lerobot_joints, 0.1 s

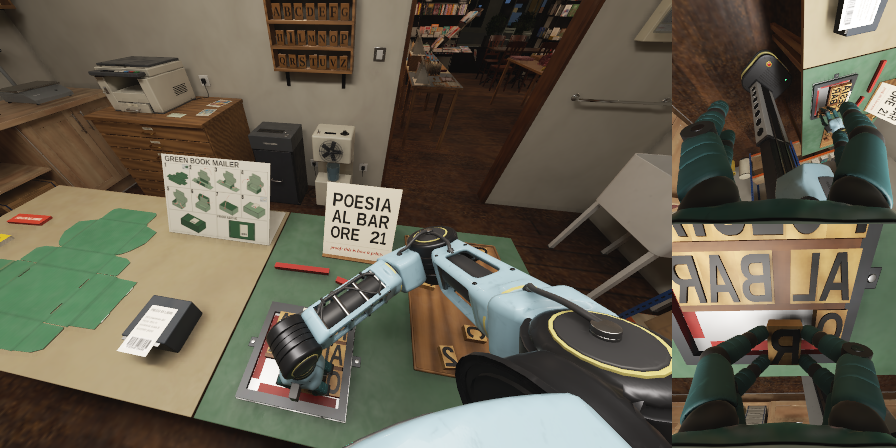R joints 59 25 -98 124 55 -89 -134, 258 -24 59, 0 0 -100, -58 -82 0, 31, tips 18 -23 131, 19 24 131, -19 24 131, -19 -24 131. L joints 94 119 -71 117 -57 109 -36, 245 434 349, 0 -39 -92, 72 -64 27, 112, tips 19 66 131, 19 -66 131, -19 -66 131, -19 66 131. Torso joints 801. Base. Camera 126 -32 654, 65 -30 -70, -42 -91 0
{"right_j1.pos": 59.3, "right_j2.pos": 25.5, "right_j3.pos": -98.0, "right_j4.pos": 123.9, "right_j5.pos": 55.3, "right_j6.pos": -88.6, "right_j7.pos": -134.1, "right_grip.pos": 28, "right_thumb_x.pos": 18.5, "right_thumb_y.pos": -22.7, "right_thumb_z.pos": 130.6, "right_index_x.pos": 18.6, "right_index_y.pos": 24.4, "right_index_z.pos": 130.5, "right_middle_x.pos": -18.6, "right_middle_y.pos": 23.7, "right_middle_z.pos": 130.6, "right_ring_x.pos": -18.6, "right_ring_y.pos": -23.5, "right_ring_z.pos": 130.6, "left_j1.pos": 94.5, "left_j2.pos": 118.7, "left_j3.pos": -71.3, "left_j4.pos": 117.3, "left_j5.pos": -56.8, "left_j6.pos": 109.4, "left_j7.pos": -35.6, "left_grip.pos": 100, "left_thumb_x.pos": 18.6, "left_thumb_y.pos": 66.1, "left_thumb_z.pos": 131.0, "left_index_x.pos": 18.6, "left_index_y.pos": -66.1, "left_index_z.pos": 131.0, "left_middle_x.pos": -18.6, "left_middle_y.pos": -66.1, "left_middle_z.pos": 131.0, "left_ring_x.pos": -18.6, "left_ring_y.pos": 66.1, "left_ring_z.pos": 131.0, "t1.pos": 800.7, "forward.pos": 0.0, "left.pos": 0.0, "turn_left.pos": 0.0}

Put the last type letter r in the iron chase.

{"right_j1.pos": 58.9, "right_j2.pos": 25.3, "right_j3.pos": -98.7, "right_j4.pos": 122.9, "right_j5.pos": 54.6, "right_j6.pos": -87.7, "right_j7.pos": -134.9, "right_grip.pos": 14, "right_thumb_x.pos": 18.5, "right_thumb_y.pos": -13.4, "right_thumb_z.pos": 128.1, "right_index_x.pos": 18.6, "right_index_y.pos": 10.6, "right_index_z.pos": 126.7, "right_middle_x.pos": -18.6, "right_middle_y.pos": 10.1, "right_middle_z.pos": 126.8, "right_ring_x.pos": -18.6, "right_ring_y.pos": -10.9, "right_ring_z.pos": 126.9, "left_j1.pos": 94.5, "left_j2.pos": 118.7, "left_j3.pos": -71.3, "left_j4.pos": 117.3, "left_j5.pos": -56.8, "left_j6.pos": 109.4, "left_j7.pos": -35.6, "left_grip.pos": 100, "left_thumb_x.pos": 18.6, "left_thumb_y.pos": 66.1, "left_thumb_z.pos": 131.0, "left_index_x.pos": 18.6, "left_index_y.pos": -66.1, "left_index_z.pos": 131.0, "left_middle_x.pos": -18.6, "left_middle_y.pos": -66.1, "left_middle_z.pos": 131.0, "left_ring_x.pos": -18.6, "left_ring_y.pos": 66.1, "left_ring_z.pos": 131.0, "t1.pos": 800.7, "forward.pos": 0.1, "left.pos": 0.0, "turn_left.pos": 0.0}
